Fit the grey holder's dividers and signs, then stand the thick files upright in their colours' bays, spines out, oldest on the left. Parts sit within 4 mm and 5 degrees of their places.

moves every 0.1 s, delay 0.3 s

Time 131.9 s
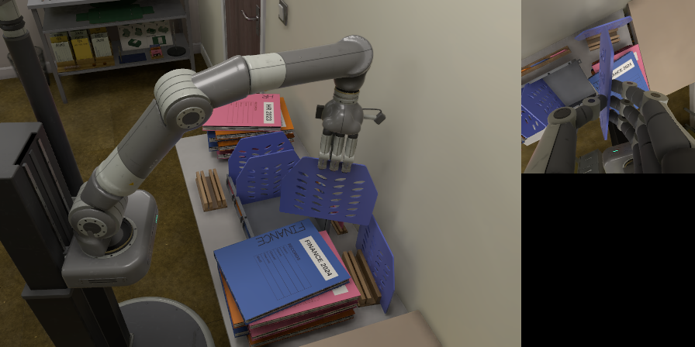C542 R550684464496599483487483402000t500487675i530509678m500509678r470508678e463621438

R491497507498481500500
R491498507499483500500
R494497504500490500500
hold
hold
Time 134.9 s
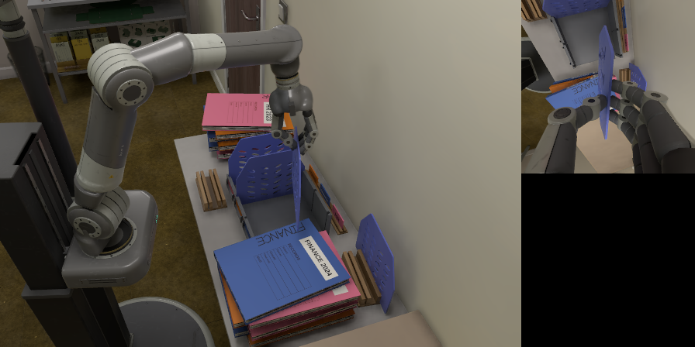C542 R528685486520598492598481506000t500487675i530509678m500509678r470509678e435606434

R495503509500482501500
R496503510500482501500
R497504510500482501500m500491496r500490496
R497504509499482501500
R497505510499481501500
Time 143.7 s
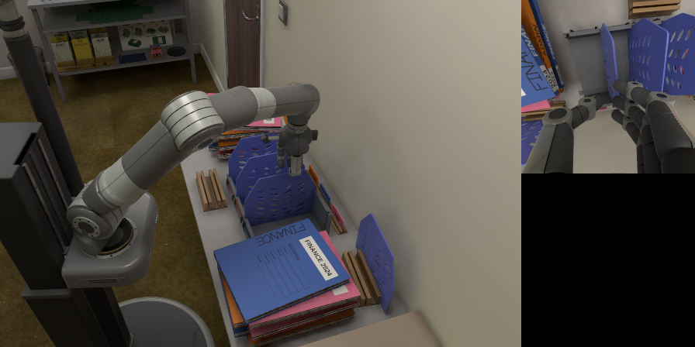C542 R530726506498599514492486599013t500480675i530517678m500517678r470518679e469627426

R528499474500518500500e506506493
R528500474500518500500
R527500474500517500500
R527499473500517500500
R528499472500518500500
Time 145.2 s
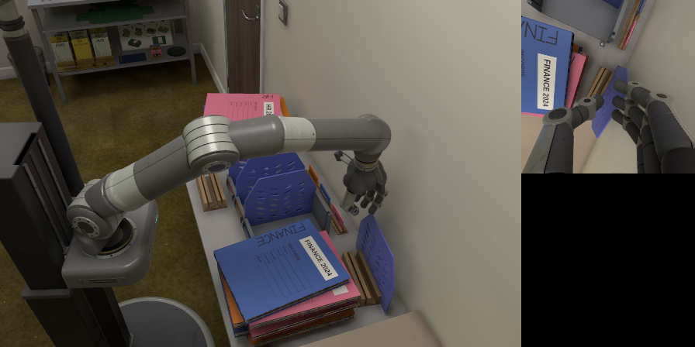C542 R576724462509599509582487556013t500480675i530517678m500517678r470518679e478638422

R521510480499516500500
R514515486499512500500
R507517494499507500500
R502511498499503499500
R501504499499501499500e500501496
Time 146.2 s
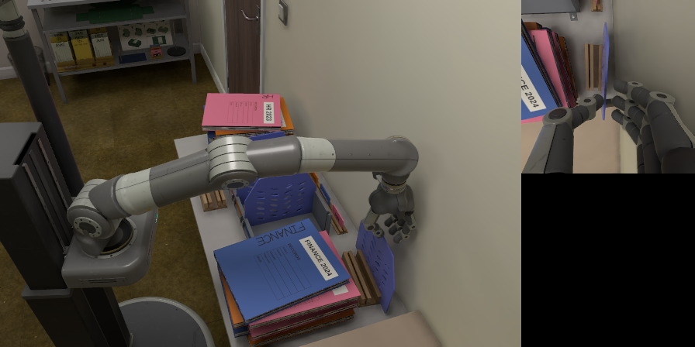C542 R592731447512599502598488518013t500480675i530517678m500517678r470518679e488651424

R498513499501501500500
R499515499
R500513500500500500500
R500512500
R500511500
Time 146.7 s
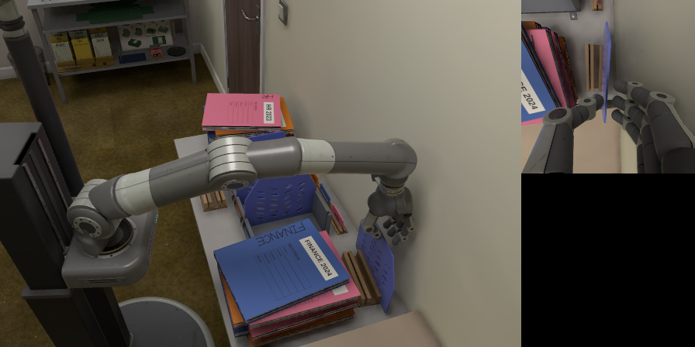C542 R591734447512599502598488518013t500480675i530517678m500517678r470518679e488651423

R500507500
R500502500
hold
Rt500503500i500496500m500496500r500495499
Rt500504500i500495500m500495500r500494499
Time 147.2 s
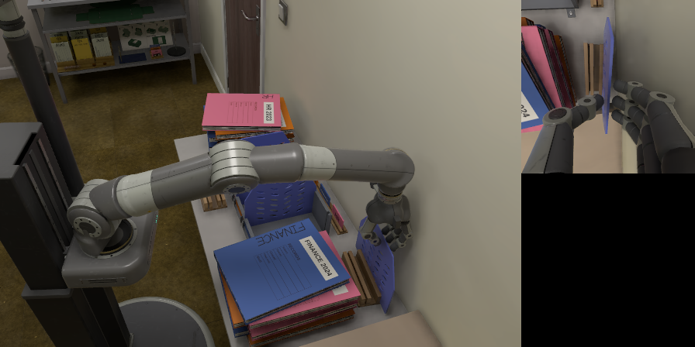C542 R591741447512599502598488518013t500480675i530517678m500517678r470518679e489653423

Rm500495500r500494500
Rt500504500i500495500m500495500r500495500
Rt500504500i500495500m500495500r500495500
Rt500504501i500495500m500495500r500495500
Rt500502499i500499499m500499499r500499499
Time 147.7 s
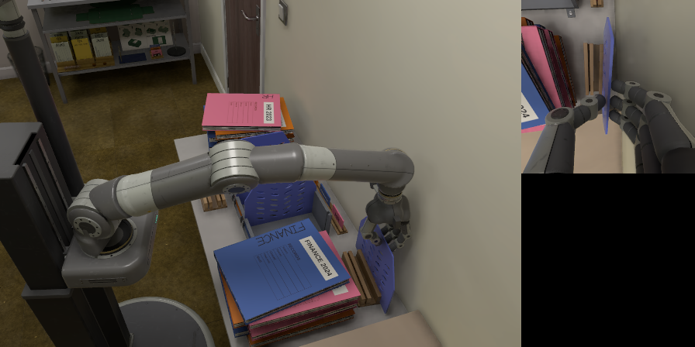C542 R591741447512599502598488518005t500484675i530513678m500512678r470512678e489653423

Rt500510495i500496497m500495497r500495497
Rt500517491i500492496m500492496r500492496
Rt500519491i500490496m500490496r500490496
Rt500518491m500490496r500490496
hold
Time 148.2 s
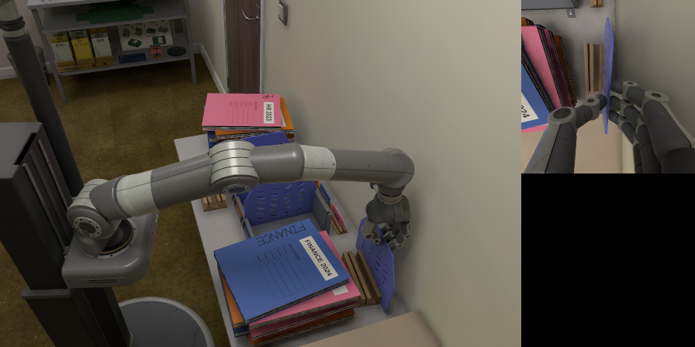C542 R591741447512599502598488518000t500487675i530510677m500509678r470509678e489653423

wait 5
R499485500
R498471500
R496461501500497500500
R493459504499492501500
R489461510499488502500
R484466515499484503500
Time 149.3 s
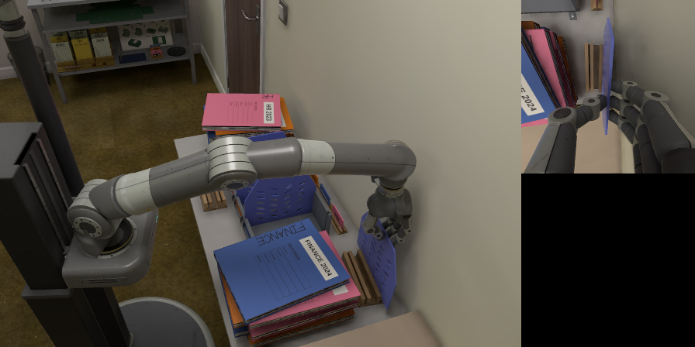C542 R591733447512599502597488519000t500487675i530509678m500509678r470509677e487651423

R482471519498482503500
R482475520498482502500
R482477522499482502500
R483477523500482502500
R483479523501482501500
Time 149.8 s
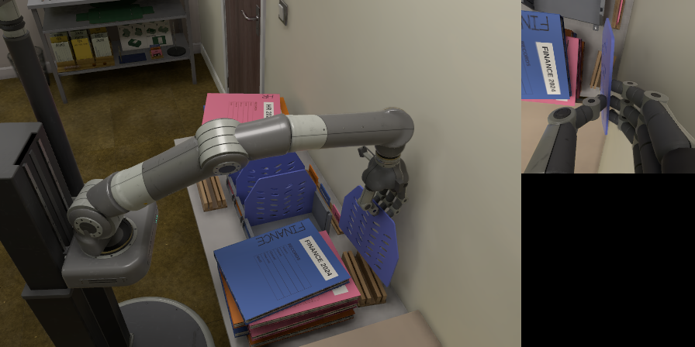C542 R583714454508600503589492545000t500487675i530509678m500509678r470509677e483642427

R483480523501482501500e493491501
R482480522501482501500
R480482521501482501500
R478484521501482500500
R477486519501482500500
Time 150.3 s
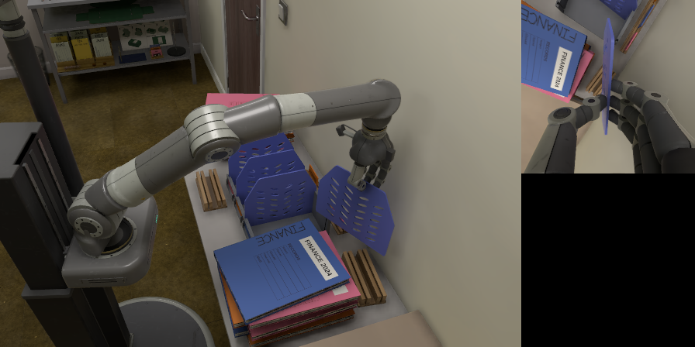C542 R574702467505600505568493573000t500487675i530509678m500509678r470509677e478636429

R476489517501483501500
R476492515501483501500
R475494514501482500500
R474496513501482500500
R474499510501482501500
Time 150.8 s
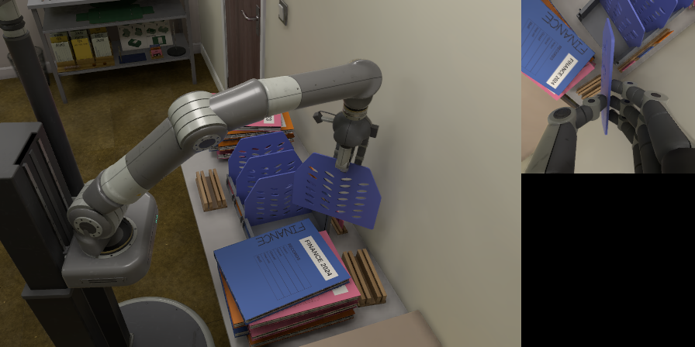C542 R561695478503600508539492592000t500487675i530509678m500509678r470509677e471628429

R474503509502482501500
R474505508502482500500
R474508508501482500500
R475512508501482500500e492496491
R477515506502483501500
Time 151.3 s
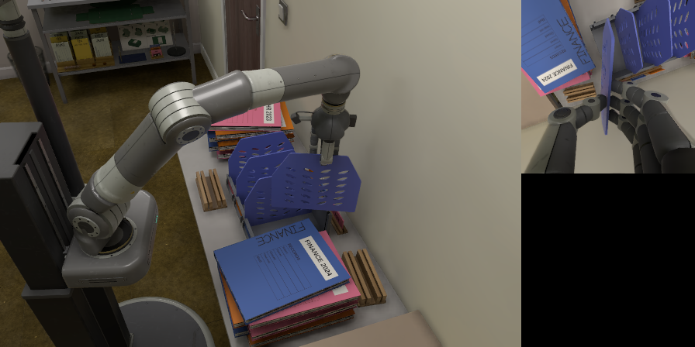C542 R547696484500599511504489599000t500487675i530509678m500509678r470509677e463621426

R483518503502485501500
R489519503501489500500
R495516502500494500500
R498511500
R499505499
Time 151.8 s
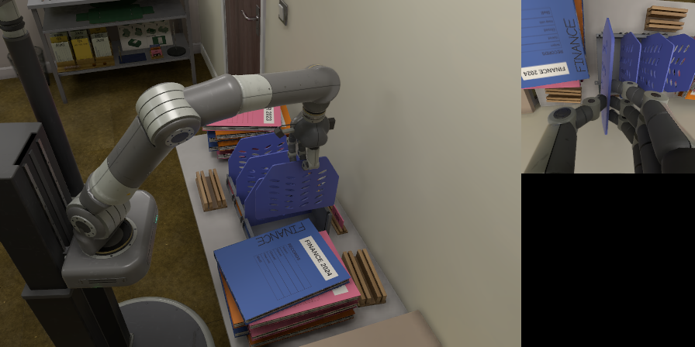C542 R535704487497599513473487595000t500487675i530509678m500509678r470509677e458619421

hold
R500499500
hold
hold
R500501500500499501500
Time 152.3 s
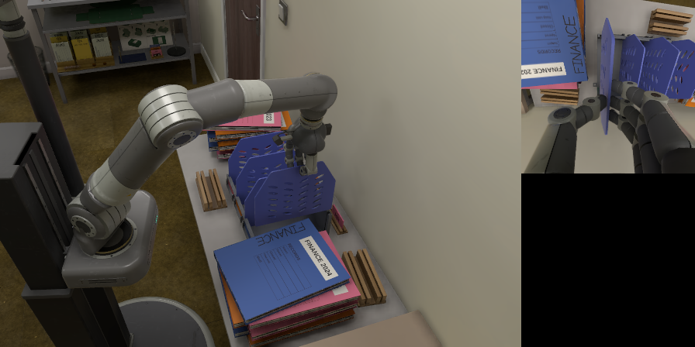C542 R534709488496599512470487594000t500487675i530509678m500509678r470509677e459620421

R501504500
R501505500500499501500
R500505500500499502500
R500506500
R500509500
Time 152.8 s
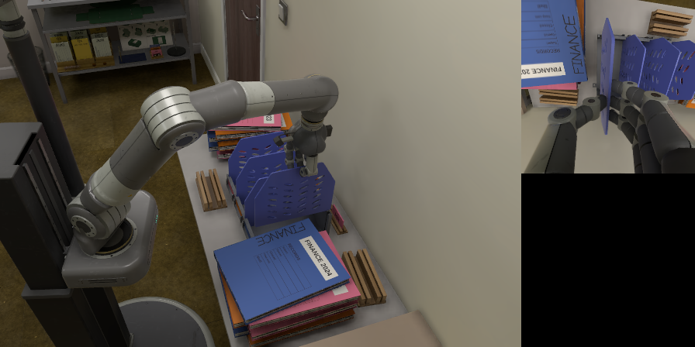C542 R534710488495599512469487594000t500487675i530509678m500509678r470509677e460621420

R500510500
R500508499
R500504499
Ri500489495r500491497
R499499500
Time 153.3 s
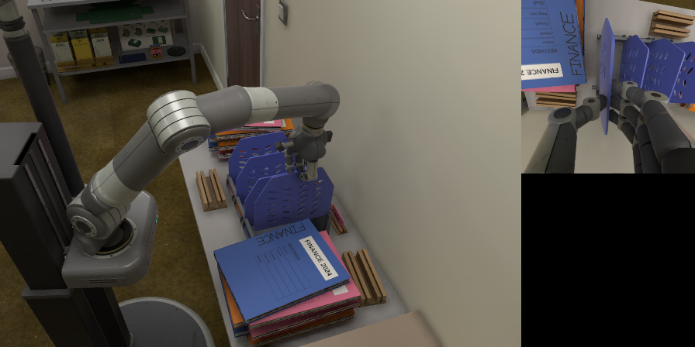C542 R534715488493599512468486594000t500487675i530510678m500509678r470509677e463623420

hold
hold
hold
R500511499
R499523499501500499500
R499528500
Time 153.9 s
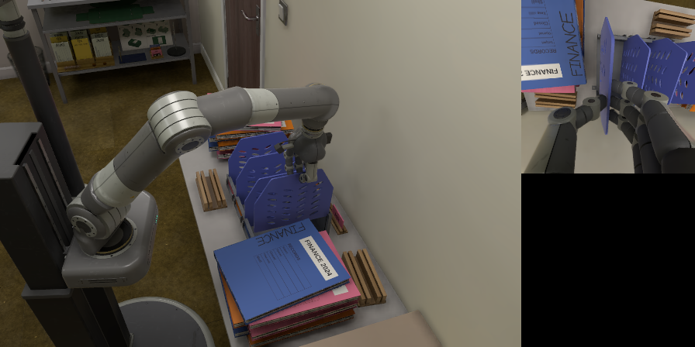C542 R534716488493599512469486594000t500487675i530509678m500509678r470509678e463623420

R499526500
R500525500
R500524500
R499523499500501500500e509509497
R499520500e509509497
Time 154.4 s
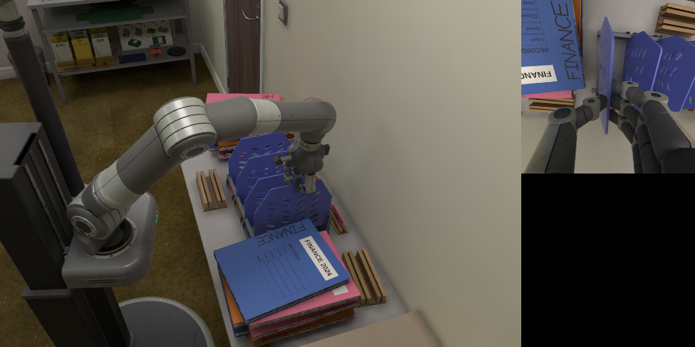C542 R534728488494599513468486594000t500487675i530509677m500509678r470509678e466626419

R500515500
R500509500
R499504500
hold
hold
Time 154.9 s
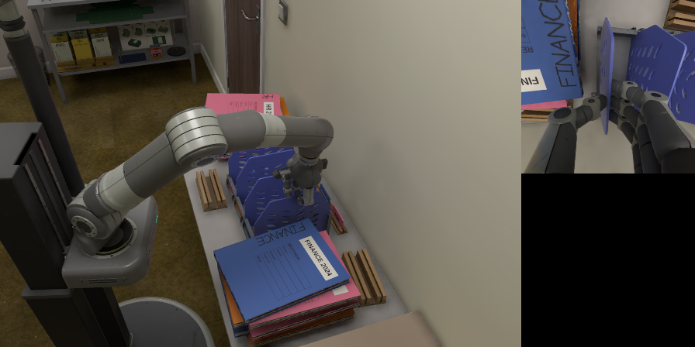C542 R534740488494599513469486594000t500487675i530509677m500509678r470509678e471630418

hold
R500501500t500509496i500495498m500495498r500495498
Rt500501500i500499500m500499500r500499500
Rt500498500i500502500m500502500r500501500
Rt500497500i500503500m500503500r500503500
Rt500497500i500504500m500504500r500504500
Rt500495500i500505500m500506500r500508500
Ri500505500r500506500
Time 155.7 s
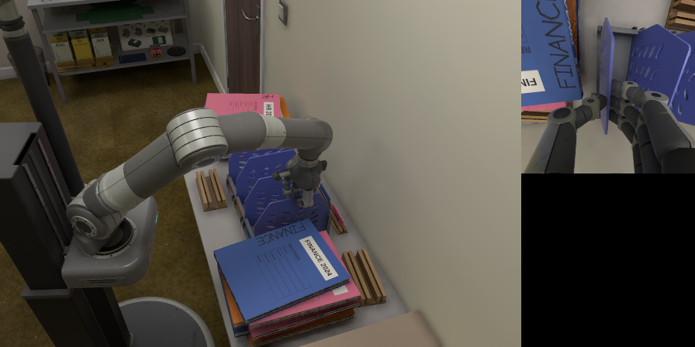C542 R534741488495599513469486594001t500486675i530510678m500510678r470509678e471630418

R500499500t500498500
Rm500502500
Rt500500501
hold
hold
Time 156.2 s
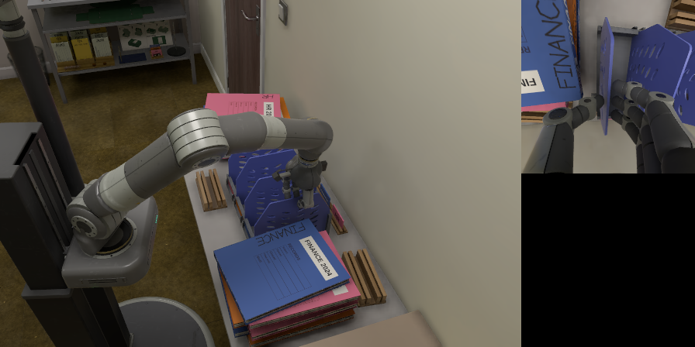C542 R534741488494599513469486594012t500481675i530517678m500516678r470517678e472631418

R500499500
hold
hold
hold
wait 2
R500501499
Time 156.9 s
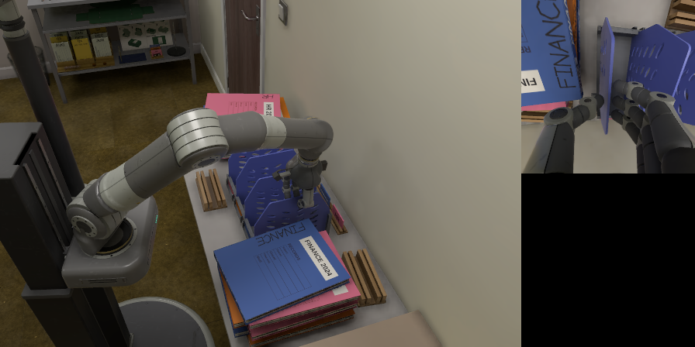C542 R534741488494599513469486594013t500481676i530517678m500517678r470517678e472631418

hold
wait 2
R500487500
R501474499
R503466490
R506464479
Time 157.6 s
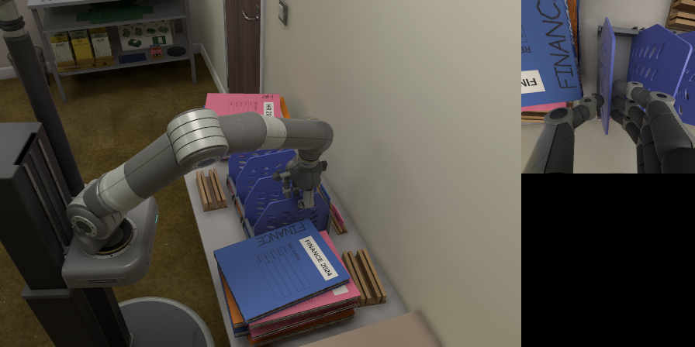C542 R534741487494599513469486594013t500481676i530517678m500517678r470517678e472631418

R510466470
R511470467
R509477472
R506485480
R503492489
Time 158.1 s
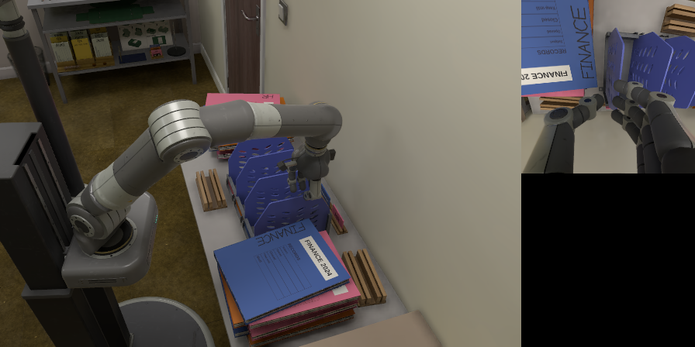C542 R537722477495599513469486594013t500481676i530517678m500517678r470517678e464624415

R501497496
hold
hold
hold
hold
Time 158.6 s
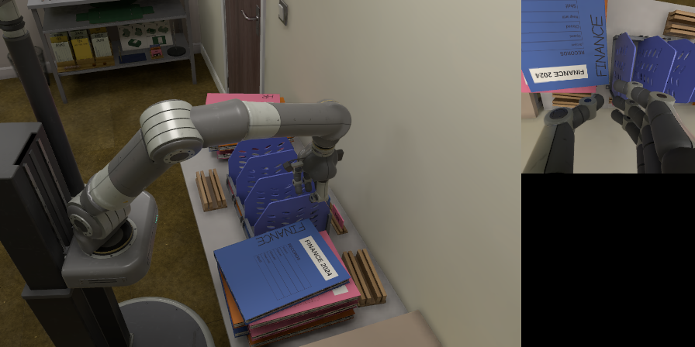C542 R540716470494599513469485594013t500481676i530517678m500517678r470517678e461623412

B499500504
B497500511
B494500519
B491500527
B489500534
R499500501 B487500541
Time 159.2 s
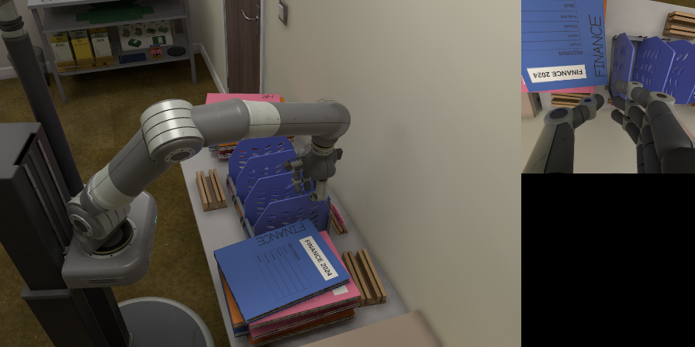C542 R539716472494599513468486594013t500481676i530517678m500517678r470517678e461623414

B485499548
B483499555
R499499501 B481499559
B479499563
R500500500500499499500 B478499568
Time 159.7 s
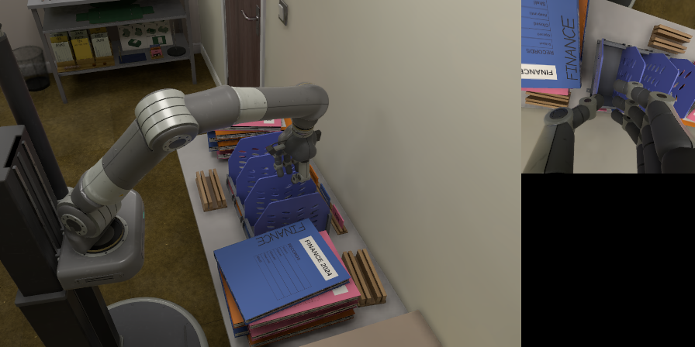C542 R525717492492599512455486588013t500481676i530517678m500517678r470517678e456623423

B477498573
R500500500500500500500 B476498576
R499499500 B475498577
B475498578
B475498580
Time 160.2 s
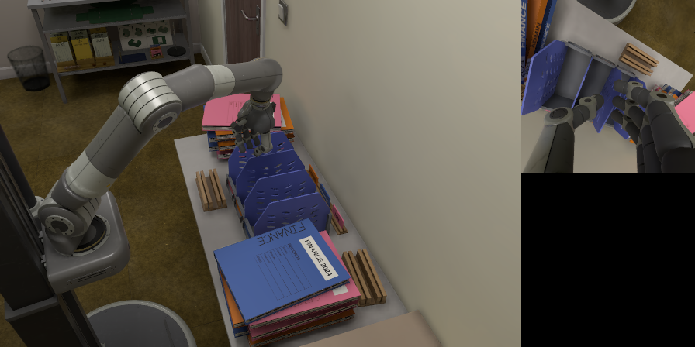C542 R494717523490599510433486573013t500481676i530517678m500517678r470517678e445622439

B475498580
B474498580
B474498579
B475498576
B477498574
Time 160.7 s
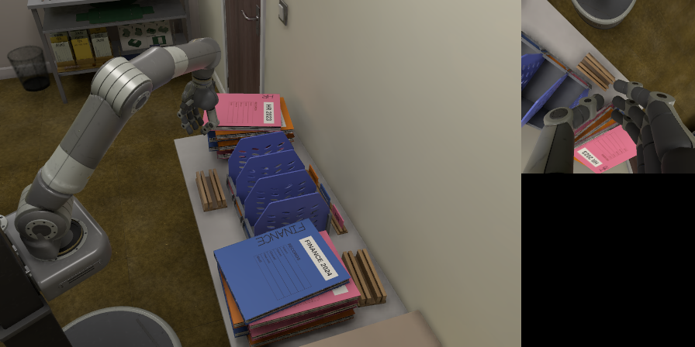C542 R447716548487599506414486550013t500481676i530517678m500517678r470517678e426622453

B478498570
B479498566
B480498560
R501500500 B482498555
B484499549
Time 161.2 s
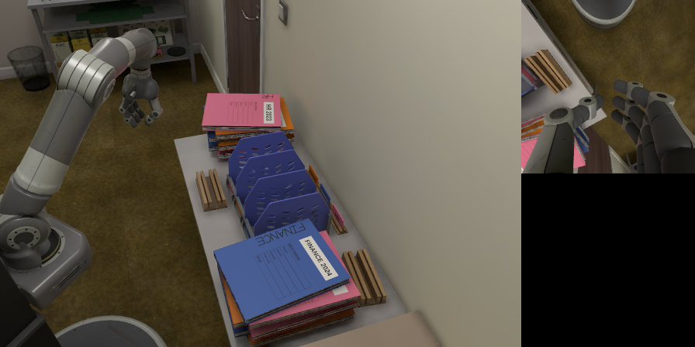C542 R397716558486599502404486522013t500481676i530517678m500517678r470517678e405622461

R501500500 B486499543
B488499538
R501500500 B491499531
B493499523
B495499516
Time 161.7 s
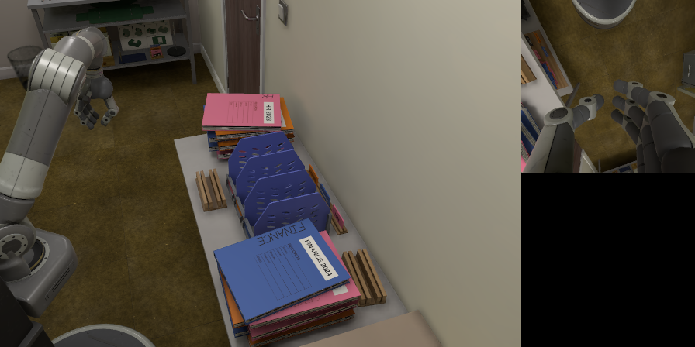C542 R361716555486599499401486502013t500481676i530517678m500517678r470517678e389622462

R502500500 B498499508
B503499502
B511499497
B521499494
B532499494
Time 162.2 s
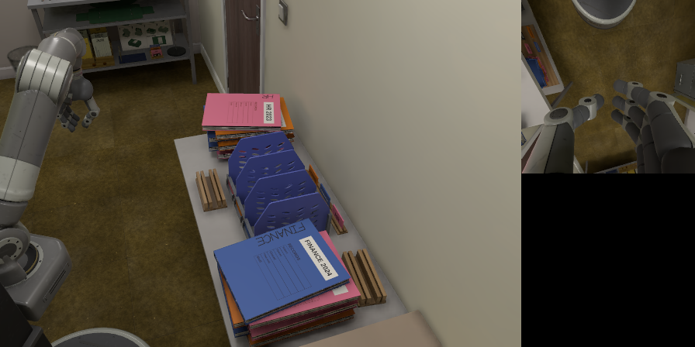C542 R349716552486599498401486494013t500481676i530517678m500518678r470517678e384622461

B541499493
B549499489
B555499486
B560499484
B563499482
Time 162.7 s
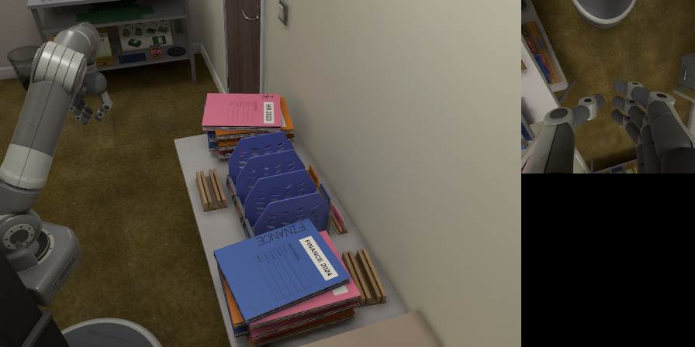C542 R358716565486599499401486498013t500481676i530517678m500518678r470517678e389622473

R500500500 B565499481
B565499481
B564500481
B559500482
B554500482
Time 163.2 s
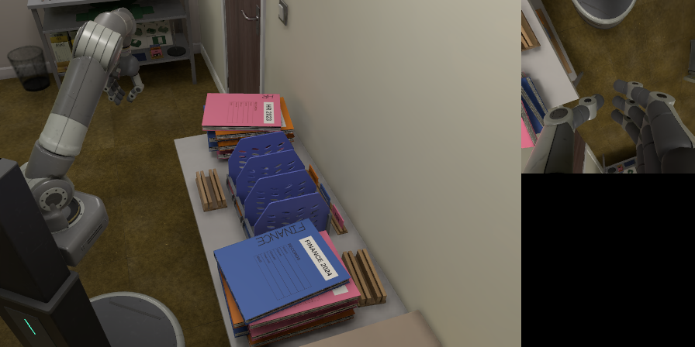C542 R380716597486599500401486506013t500481676i530517678m500517678r470517678e404622502

B548500484
B540500486
B531500489
B521500493
B510500496
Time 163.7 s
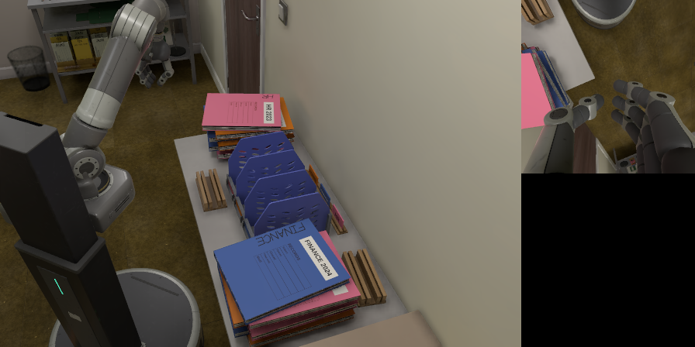C542 R403716625486599501402486513013t500481676i530517678m500517678r470517678e419623529

B502500493
B499500483
B499500468
R503501500 B500500455
R502500499500501500500 B500500444
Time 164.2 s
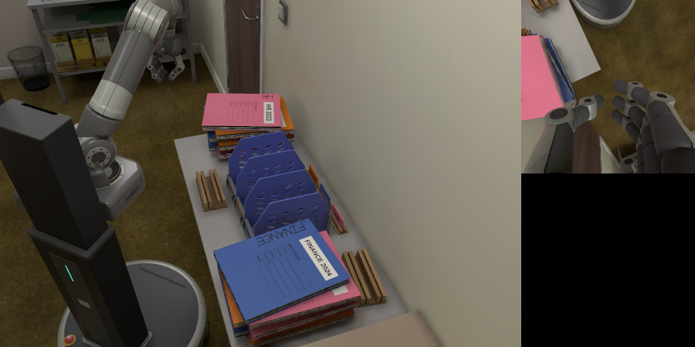C542 R410716633486599501402486515013t500481676i530517678m500518678r470517678e425623537

B500500437
R500500500 B500500431
R501500500 B500500429
B500500430
B500500434
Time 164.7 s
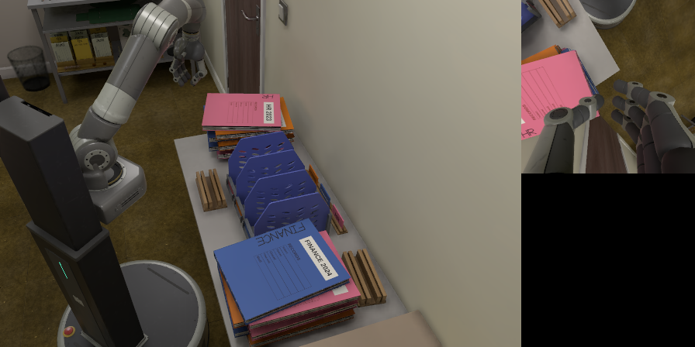C542 R437716624487599504407486533013t500481676i530517678m500518678r470517678e433622526

B500500440
B499500450
B499500462
R498500501 B500500475
B500500489
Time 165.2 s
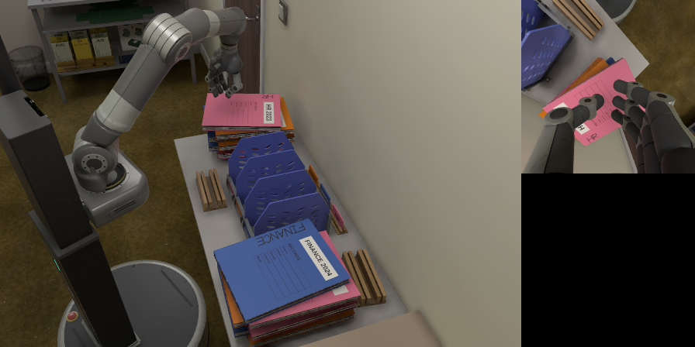C542 R472716602488599507418486556013t500481676i530517678m500518678r470517678e443622509

R499500502
hold
hold
hold
R500500500t500497501i500504502m500503501r500504501
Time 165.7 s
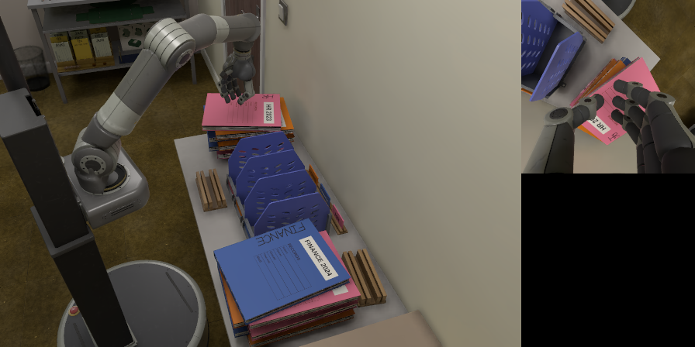C542 R481716594488599508423486563013t500481676i530517678m500518678r470517678e445622503

Rt500481506i500529507m500519506r500528506
Rt500460507i500565502m500540506r500565502
Rt500441502i500589484m500559501r500590484
Rt500444495i500569478m500553495r500574475
Ri500542477m500534493r500536482
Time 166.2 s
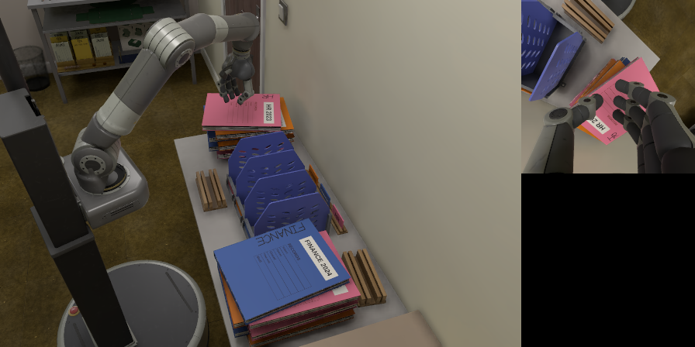C542 R481716594489599508423486563024t500476678i530526681m500523680r470525681e445622504

Ri500519486r500516489
Rt500491496i500511492r500510492
hold
R505502498500501500500t500502499m500496500
R515507493500503499500
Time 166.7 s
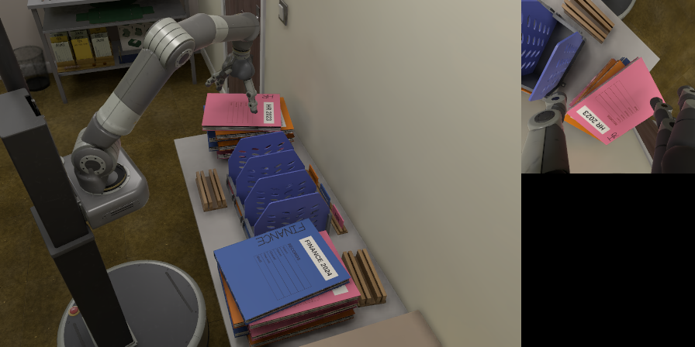C542 R481716594489599508423486563152t500412678i530619661m500589679r470617663e445622504

R527513487500505498500t500508500m500493500
R536517482500507498500t500504501i500498501m500492502r500498501
R541519480501509498500t500500499i500500499m500499499r500500499
R542521480501509497500t500507499i500501499m500497499r500501499
R542522480500509497500t500510499m500491499
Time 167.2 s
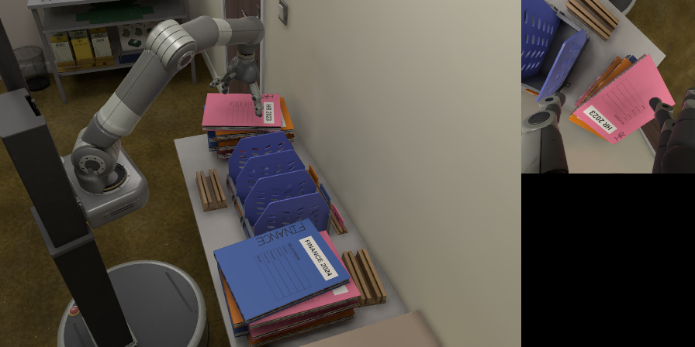C542 R487720591490599508426487566148t500413677i530625657m500584679r470625657e447624503

R542522482500509497500t500510499m500489499
R542523483500509497500t500508500m500489500
R542524483500509496500t500506500m500495500
R541524483500509496500t500506500m500495500
R541525484500508496500t500507500m500495500e518522498
